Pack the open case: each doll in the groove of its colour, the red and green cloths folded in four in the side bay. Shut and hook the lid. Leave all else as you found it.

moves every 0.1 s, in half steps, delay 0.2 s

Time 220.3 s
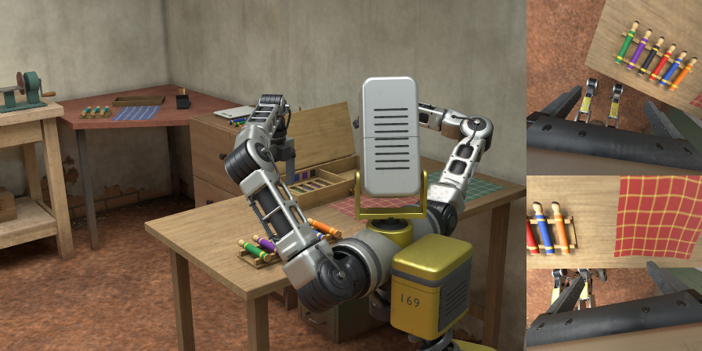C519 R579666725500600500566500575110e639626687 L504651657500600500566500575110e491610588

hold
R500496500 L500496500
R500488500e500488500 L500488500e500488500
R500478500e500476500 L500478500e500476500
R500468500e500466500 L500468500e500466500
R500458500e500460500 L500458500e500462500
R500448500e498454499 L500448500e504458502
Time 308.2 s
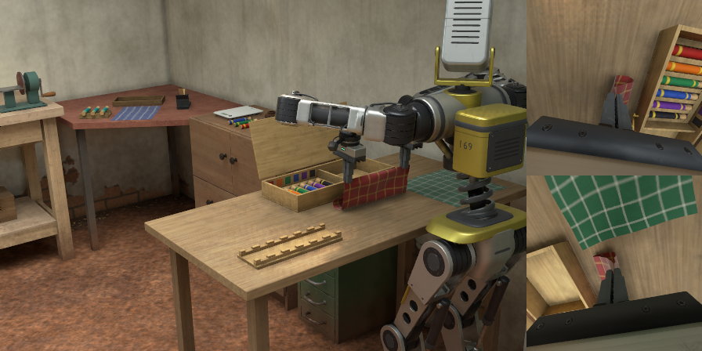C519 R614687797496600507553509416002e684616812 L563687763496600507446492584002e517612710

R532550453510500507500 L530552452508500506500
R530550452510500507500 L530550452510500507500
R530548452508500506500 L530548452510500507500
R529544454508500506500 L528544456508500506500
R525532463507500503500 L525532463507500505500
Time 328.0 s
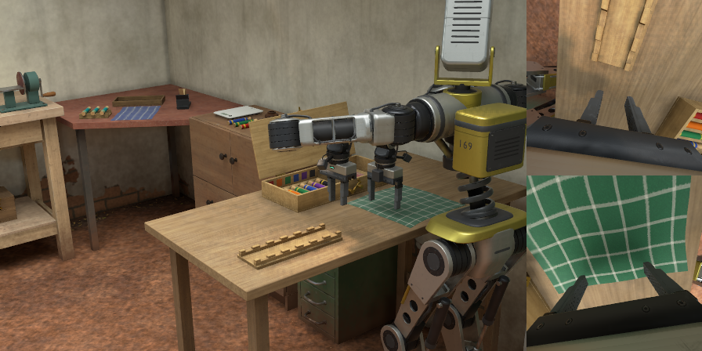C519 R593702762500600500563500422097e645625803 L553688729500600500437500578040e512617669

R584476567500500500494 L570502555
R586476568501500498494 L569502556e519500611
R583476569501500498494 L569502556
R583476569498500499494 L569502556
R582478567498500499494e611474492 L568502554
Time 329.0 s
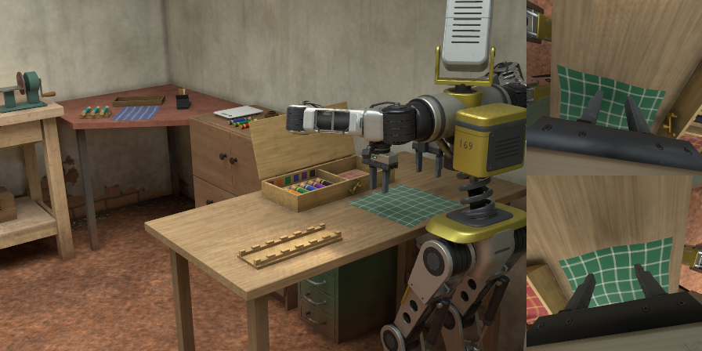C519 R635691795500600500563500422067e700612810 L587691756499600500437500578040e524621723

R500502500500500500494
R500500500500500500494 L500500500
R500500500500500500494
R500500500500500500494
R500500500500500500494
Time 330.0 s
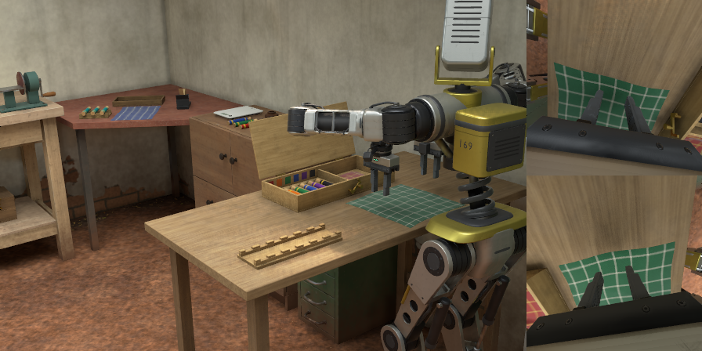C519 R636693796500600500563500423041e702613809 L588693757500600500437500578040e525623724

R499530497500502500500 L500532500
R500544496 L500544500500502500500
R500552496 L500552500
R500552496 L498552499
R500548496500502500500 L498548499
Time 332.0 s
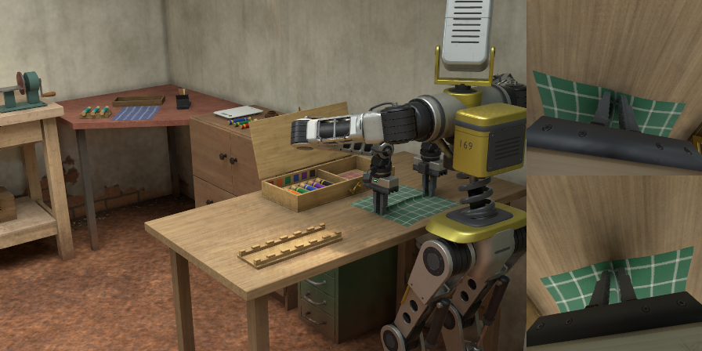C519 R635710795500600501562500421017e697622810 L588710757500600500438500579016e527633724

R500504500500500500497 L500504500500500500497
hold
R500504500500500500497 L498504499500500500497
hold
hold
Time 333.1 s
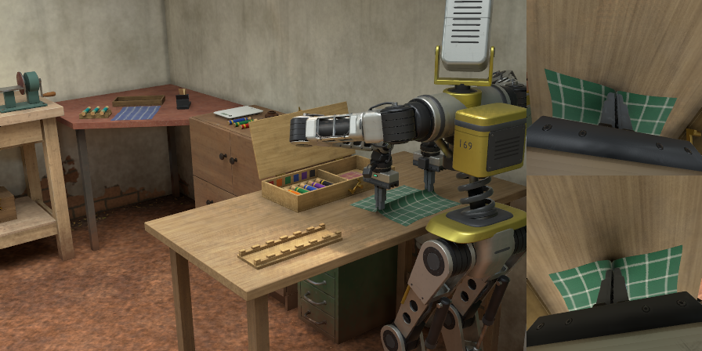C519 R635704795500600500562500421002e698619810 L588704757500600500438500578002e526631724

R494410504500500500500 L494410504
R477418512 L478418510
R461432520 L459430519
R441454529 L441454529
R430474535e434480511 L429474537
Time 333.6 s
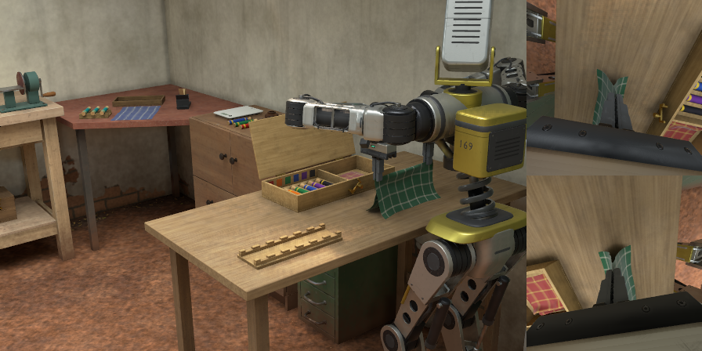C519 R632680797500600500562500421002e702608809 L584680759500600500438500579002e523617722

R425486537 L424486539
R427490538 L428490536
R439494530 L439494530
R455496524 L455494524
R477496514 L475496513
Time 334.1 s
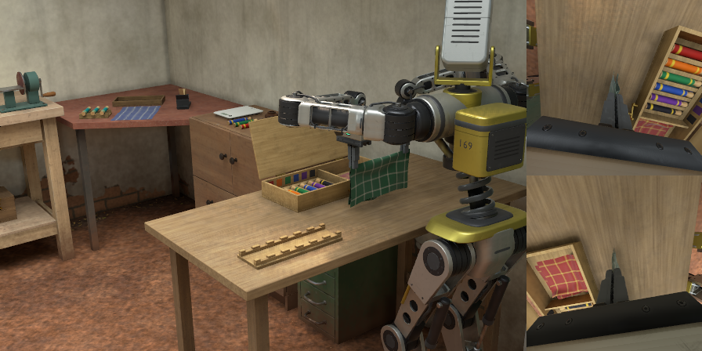C519 R613674806500600500562500421002e685604811 L566674768500600500438501579002e519613714

hold
R500500500
hold
hold
hold
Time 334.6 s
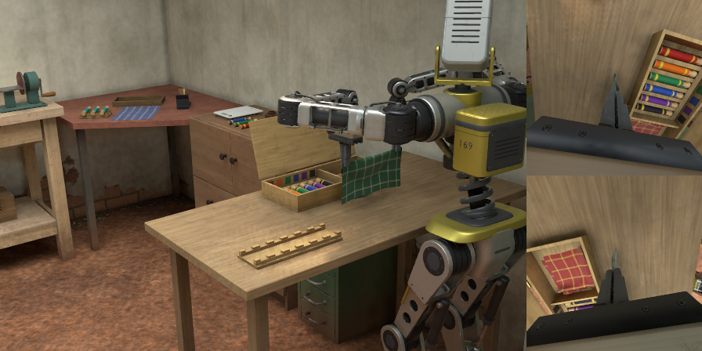C519 R609673808500600500562500421002e680605811 L561673770500600500438500579002e518613713

L502502501
hold
hold
hold
hold
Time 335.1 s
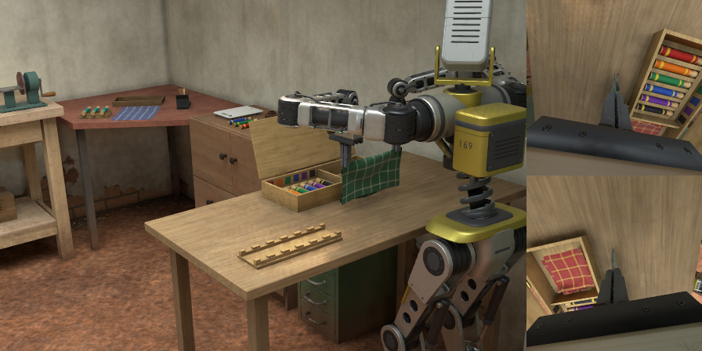C519 R609673808500600500562500421002e680605811 L561673770500600500438500579002e518613713

R506520492502500501500 L506520492502500501500
R514540484505500504500 L514540484505500504500
R521552477507500505500 L520552474507500505500
R527554468508500508500 L528554466508500506500
R531556459508500508500 L530554461510500507500
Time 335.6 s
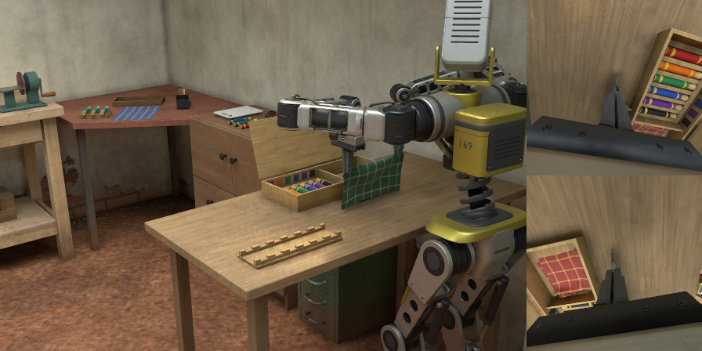C519 R611679806498600503562503421002e681606812 L563679768498600502438497579002e518615712

R534552456510500507500 L534552456509500508500
R534552456510500507500e517518501 L535550454508500508500e502522505
R534552456509500508500e515520500 L534550456508500506500e507524510
R536550457508500508500 L534552456510500507500
R536550457508500506500 L535550454509500508500
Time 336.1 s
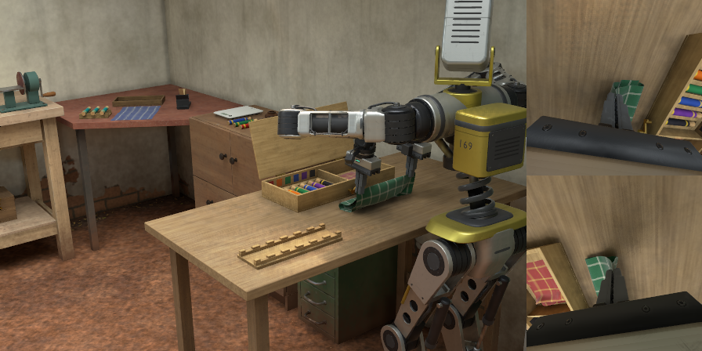C519 R619694795491599511561514422002e687612812 L572694757491599511439486578002e518622712

R534550456508500506500 L534548456508500508500
R534544458508500506500 L534544458508500506500
R529530464507500505500 L529532464507500505500
R521518472505500504526 L521520472505500504526
R511510485 L511510485
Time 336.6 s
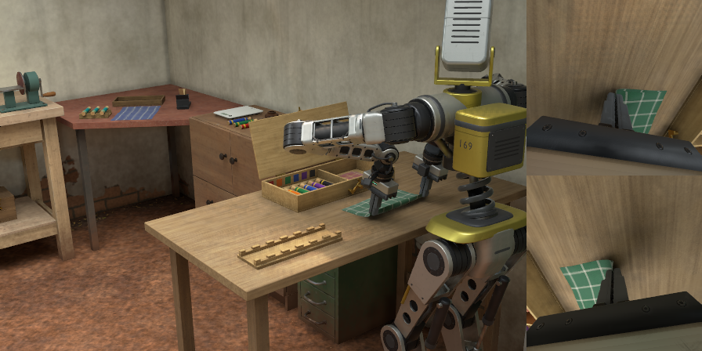C519 R628706784486597518560523424002e690622812 L580706746486597518440477576002e522633716

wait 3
L500500500
hold
hold
R502476496498498499500 L503478497496500498500
R499456497495494496527 L510456493495496496527
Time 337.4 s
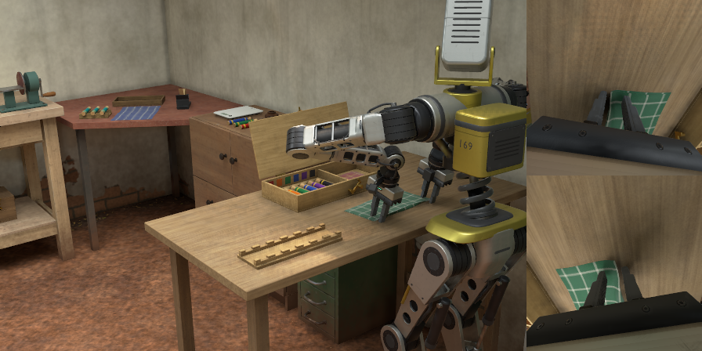C519 R631708780484597520560526424028e690626811 L583708742484597520440474576028e524637717

R474458515491474496500 L523454493498476490500
R445470531485450500520 L536468492502454486517
R428478536482438501500e477450503 L545480498505442485500e525528524
R423484532483434499500 L548488506506438485500e529532528
R422488523484432497500 L546490516509438484500
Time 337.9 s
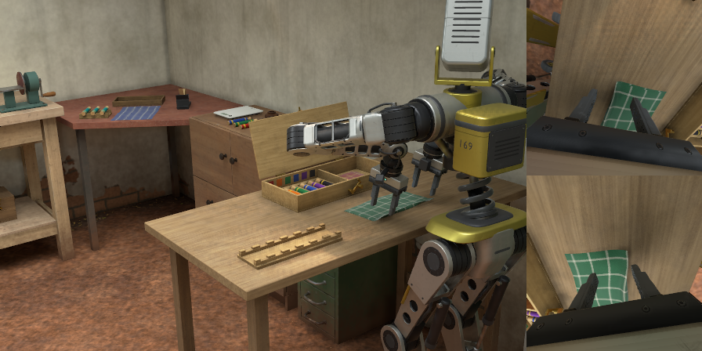C519 R625700783483598510574520436060e691617812 L588700741488598517426480564060e524636719

R426490515484432497500 L544490524511438485500
R431490507483432495500 L538490532512438488500
R435490500484432493500 L535490539513436490500e536518533
R440490491485432489500 L528490545515436491500e536486546
R448488488488434488500 L522488549516436494500e536474548
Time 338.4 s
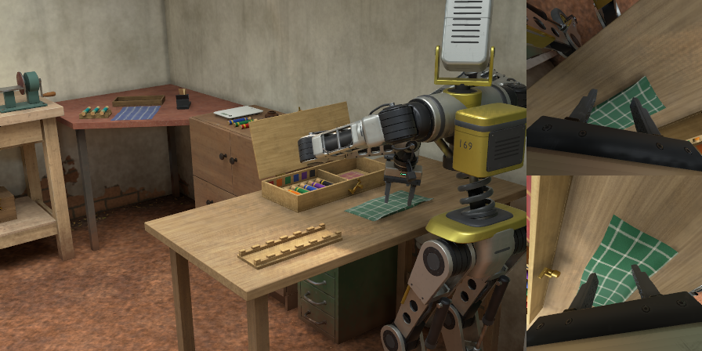C519 R605697789488598484599510490060e675613812 L600697746491598519401489510060e534646726

R454488484490436489500 L515488550518436495500e535472544
R463490484490438487500 L511490551517440496500e533472539
R473492486494450489500 L506492542513452499500e525470533
R482496490496466494500 L502494529509468500500e517468525
R493498497499482497500 L500496515504484500500e509474515
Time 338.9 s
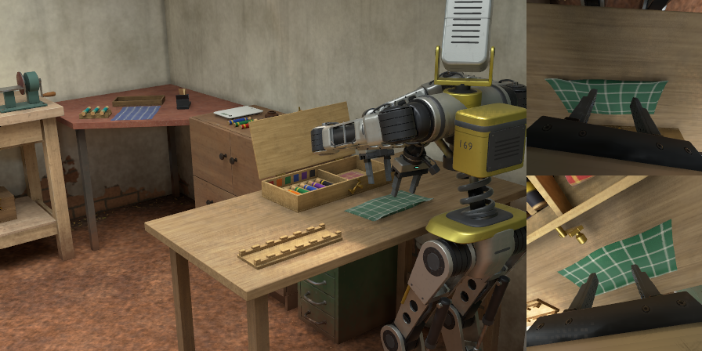C519 R591694786513595472588502548060e652618806 L606694759483595526413497451060e543641738

L500500504503494499500e503482508
R500500500 L500500500
R500500500500500500500 L500500500500500500500
hold
L500500500
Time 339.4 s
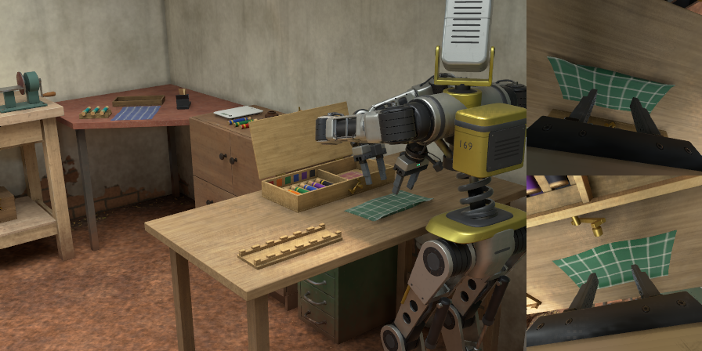C519 R589693785521594473579500562060e646618804 L606693763479594527422500438060e546635742

hold
hold
R500524500500498500500 L502522501500498500500
R500546500500496500500 L503546503500496500500
R501562498500494500500 L503560503500494500500
R501564498500494500500 L503562503500494500500
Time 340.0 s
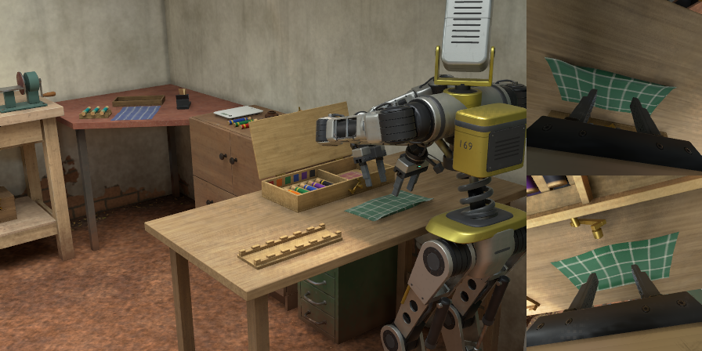C519 R589696785521594474578500563060e645620803 L606696763478594527422500437060e546636742

R500554500500496500500 L504554502
R500538500 L502538501500498500500
R500520500 L502518501
R500506500
hold
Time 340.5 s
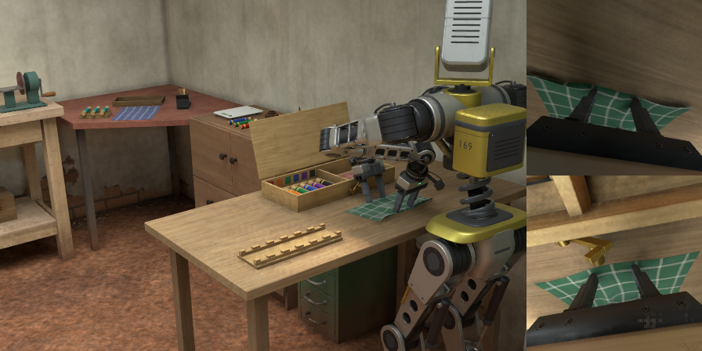C519 R589709784522594474576500566060e643629801 L607709764477594526425500434060e549644740

hold
R500506500500500500494 L500504500500500500494
hold
R502506501500500500494 L498504499498500499494
hold
R502506501500500500494 L498504499500500500494
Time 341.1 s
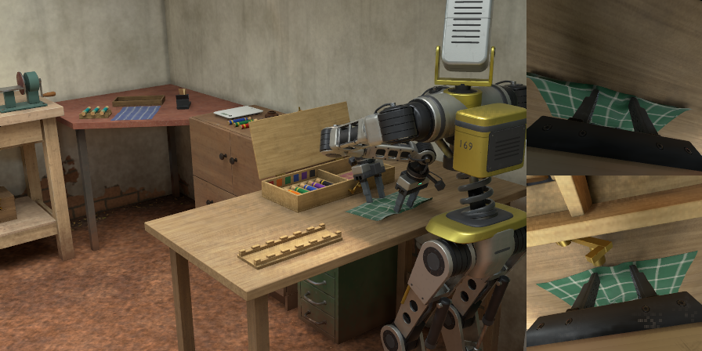C519 R589709784522594474575500566054e642629800 L607709764477594526425500434054e549644740

hold
R503506499500500500494 L498504499498500499494
hold
R502506501500500500494 L498504499500500500494
hold
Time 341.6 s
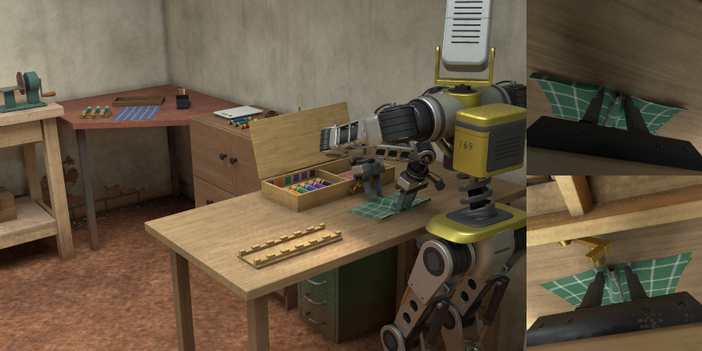C519 R589709785522594475575500566036e643629801 L607709764478594526425500434036e549644740

R500506500498500499494 L500504500500500500494
hold
R501506498500500500494 L499504502498500499494
hold
R503506499500500500494 L498504499500500500494
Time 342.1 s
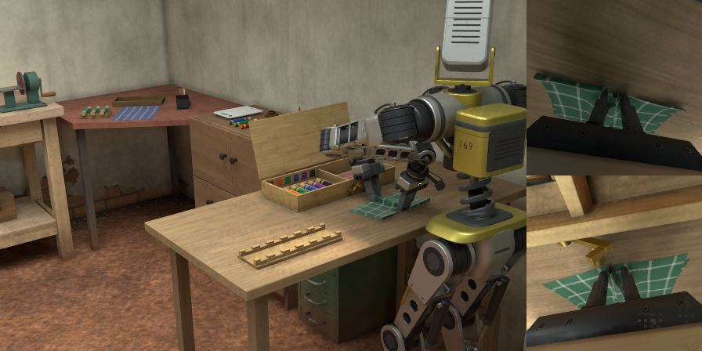C519 R589709785522594474575500566024e642629800 L607709764477594526425500434024e549644740

hold
R502506501500502500496 L498504499500500500496
hold
R502506501500500500497 L498506499497500501497
hold
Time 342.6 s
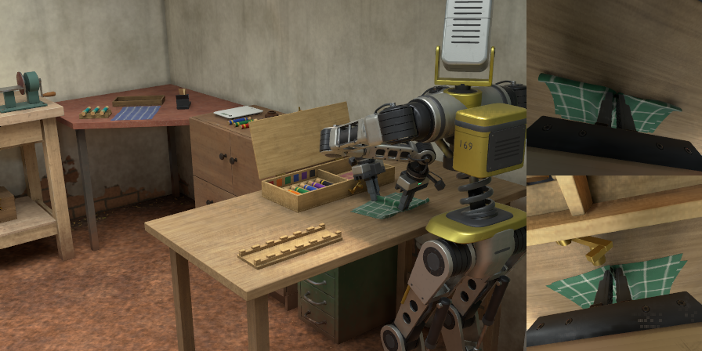C519 R589709784522594475575500566008e643629801 L607709764478594526425501434009e549644740

R502506501499500497497 L498504499500502500497
hold
R502506501500500500500
R502506501500500500504 L498506499498500499504
hold
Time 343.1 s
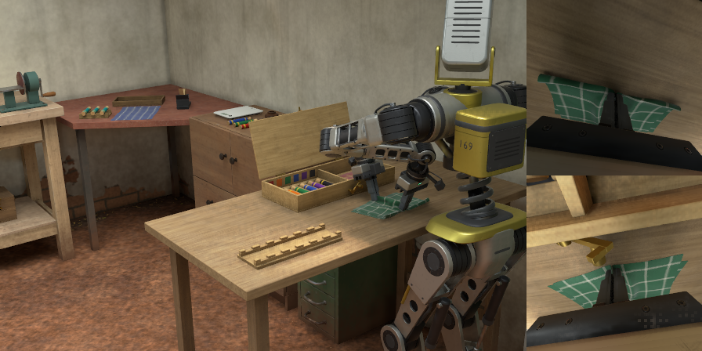C519 R589709784523594474575500566003e642629800 L607709764478594527424500435002e549644740

hold
hold
hold
R502488501 L500486500
R502466501 L500464500
R499432502 L500434500e495464511
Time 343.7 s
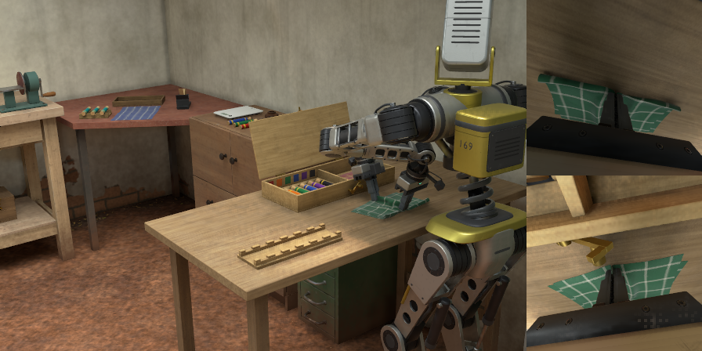C519 R589709784523594474575500566003e642629800 L607709764478594526424500435002e549644740

R500408500 L500410500e496454514
R500394500 L500396500e494428519
R500392500 L498392499e497396523
R501390503500502500500 L497390503499500502500e497388516
R500394509499506502500 L495394507498504504500
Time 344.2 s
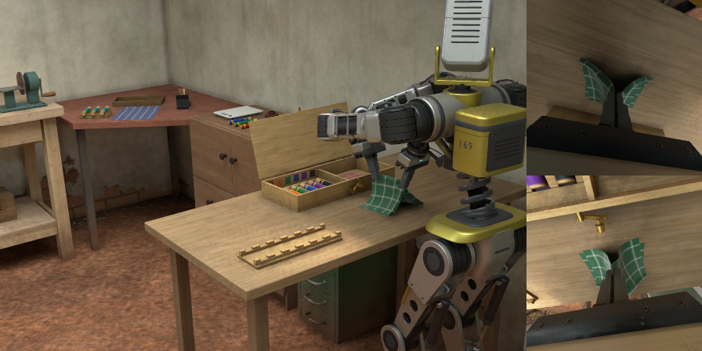C519 R589690785522594475575500566003e645617803 L607690764478594526424501435002e547633743

R497414527497516503500 L485414520496516505500e489412491
R494440548493526506500 L474440534495528507500
R493470560494534508500 L466468544494534508500
R493490565493536510500 L462490547493536510500
R494500563495536511500 L461500549495536511500
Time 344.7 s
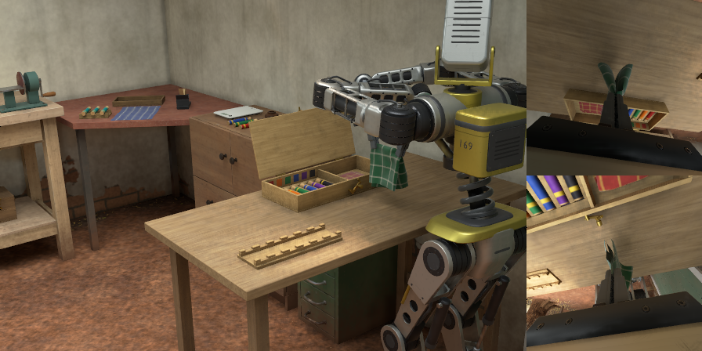C519 R588664792515594469584505554003e651606805 L603664769478594527415496447002e545608743

R493500560497538512500 L463500549497536512500
R494500559497538512500e528502510 L463498549497536512500
R496500559497536512500 L461498549497538512500
R494498559499536513500 L461500550500538511500
R495500557499536513500 L462500553500536511500e482508486
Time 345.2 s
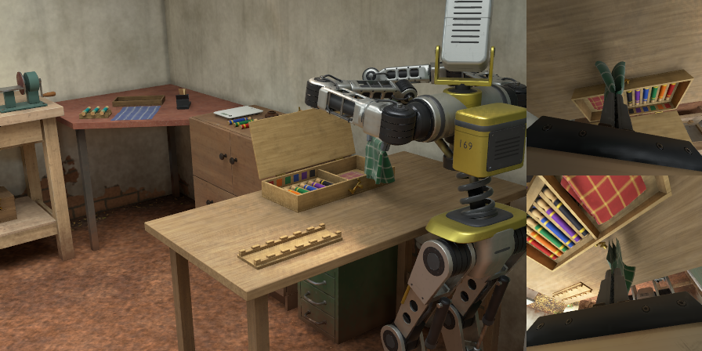C519 R587663809493593464596516521003e659607809 L593663782478593530404484478002e539606739

R496500555500536511500 L461498555500536511500e487510490
R496498553500538511500 L461498555501538512500
R495498552501538512500 L460498557503538512500
R495500550503536512500 L462500557503536512500
R495498550503536512500 L464498558503536512500
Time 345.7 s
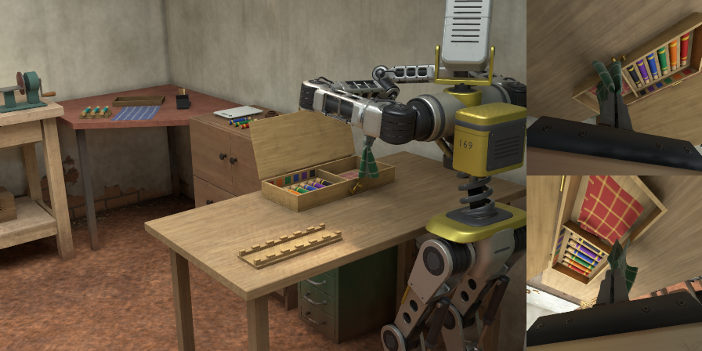C519 R585663824471591469596526487003e666609811 L582663797480591537404474513002e535607735

R495498550504536511500 L463498560504538511500
R494498548506536511500 L463498560504538511500
R493500547506536511500 L462498562506536511500
R493498547506538511500 L464498563507536510500
R493498545507538510500 L466498564507538510500
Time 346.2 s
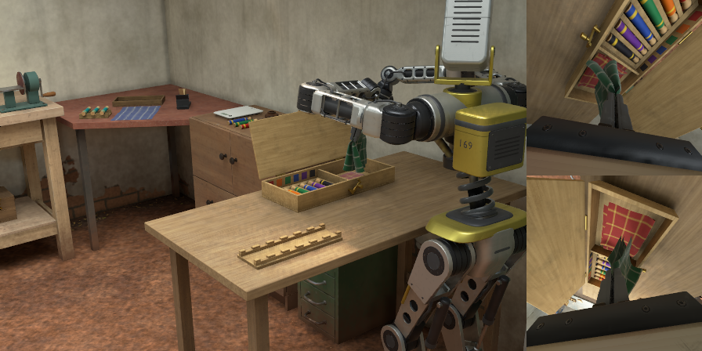C519 R584663838453587486582537457003e673610812 L571663814485587546418463543002e533608734

R492498542508536508500 L466498564509538510500
R492498542508534508500 L467498564509536508500
R491498535508532508500e501486498 L471498557508532508500
R494500528506526507500e499482497 L477498547507526505500
R496498518505516504500e498492499 L487498529505516504500
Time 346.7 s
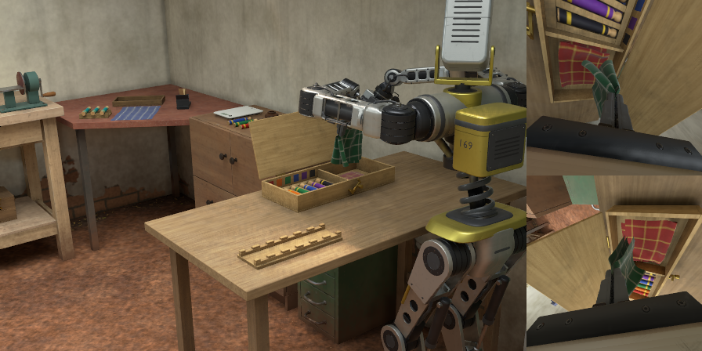C519 R582662849446584507563546437003e676609812 L563662829494583555437454563002e534612735

R499498508e498496499 L494500513503508503500
R499500502502502501500e500498500 L498500504
hold
R500500500
hold
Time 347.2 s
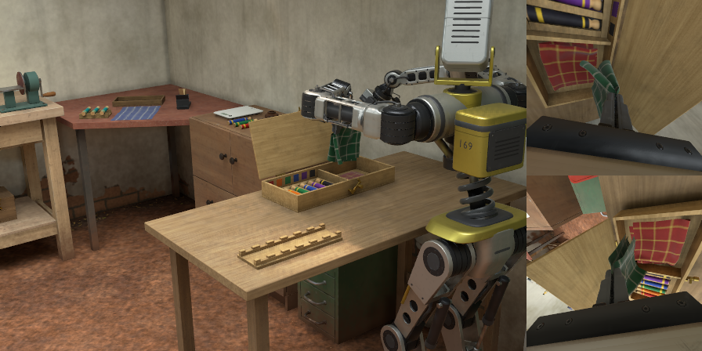C519 R581662853444581517552550431003e675606812 L559662837499581558448450569002e536614737

hold
hold
hold
R492516514 L493516512
R482534527 L482534527
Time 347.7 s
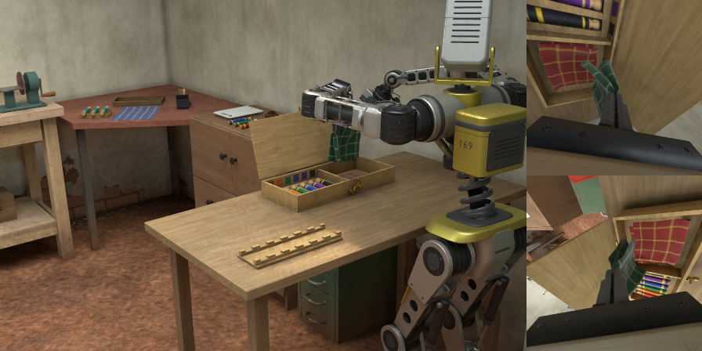C519 R581662853444581517552551431003e675606812 L559662837499581558448450569002e536614737

R474548534 L473546536
R472548534 L472548534
R486548516500502500500 L486548516
R504550495 L504550495500500500500
R522548475495500496500 L523548473495500496500
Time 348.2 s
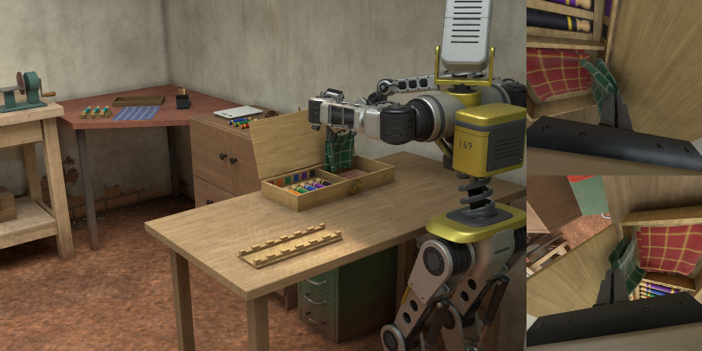C519 R576672860445581517552550431003e666614811 L554672844499582558448450569002e541620741

R534546458488500493500 L533546455489500491500
R538548447483500488500 L537548446483500488500
R542550444482500486500 L542548444481500488500
R544552445482500486500 L542552444481500488500
R541552446483500488500 L541554446484500486500
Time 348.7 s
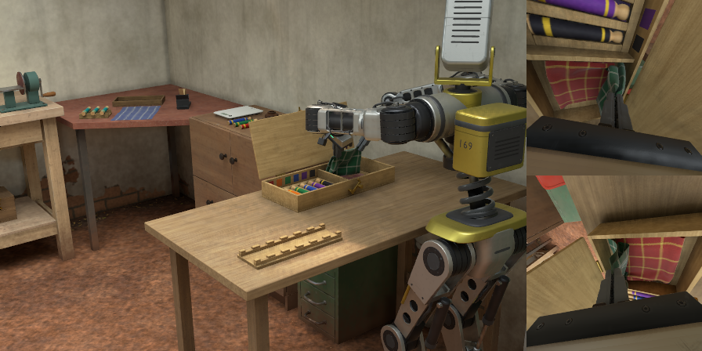C519 R582684852449585511554542427003e671618812 L560684835504585552446458573002e539625738

R538554449483500488500e514508502 L538554449484500486500e493518490
R536552452483500488500 L536552452483502488500
R529542463489500491500 L530542461488502493500
R522530470495500496521 L522530470495500496522
R512514483 L509514484
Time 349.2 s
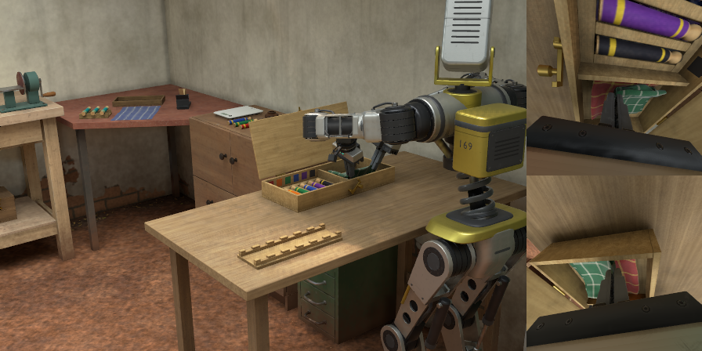C519 R594700837460592496558522422003e676620812 L572700820515592537442478578002e536630736

R503504497 L502504496
R499500502
hold
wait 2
R500476500 L500476500
R500448500 L500448500500500500503
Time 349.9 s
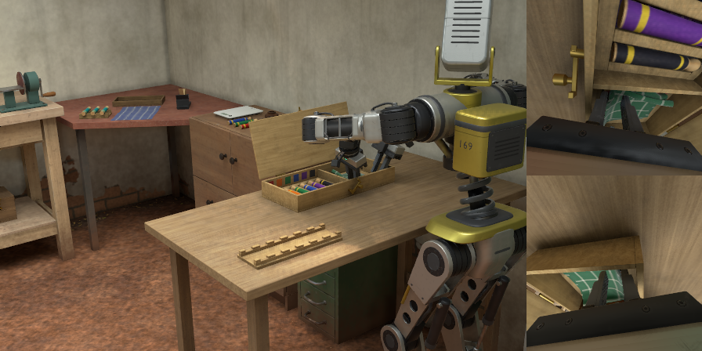C519 R596703834461592496558521421024e678621812 L574703817516592536441479578024e536632734

R503420497501498498500 L496420500501500503500
R510404491500494496505 L484406502502498505524
R530404476501486492500 L454410506506496511500
R551414459502478486503e538438493 L426424509509494519518
R561424450504474480500 L409432513509494524500
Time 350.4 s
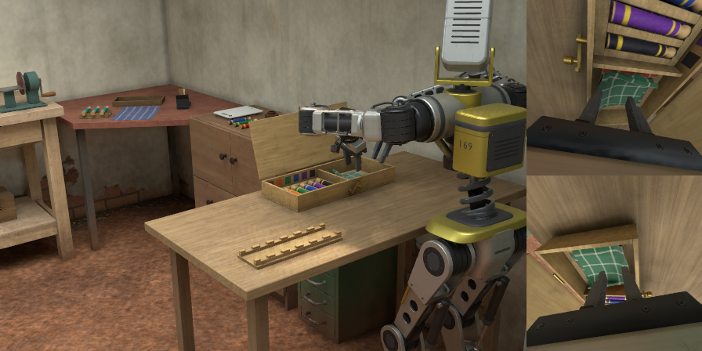C519 R596690833462592496559521422027e682613812 L573690817515592537442478578042e533624733

R565432446505472478500 L400436513510492526504
R567442446504472480500 L398438514511492529500
R567448446506474481500 L399438512513492530500
R567452446506474481500 L400438513514492528500
R566458448507474484500 L400438513512492527500
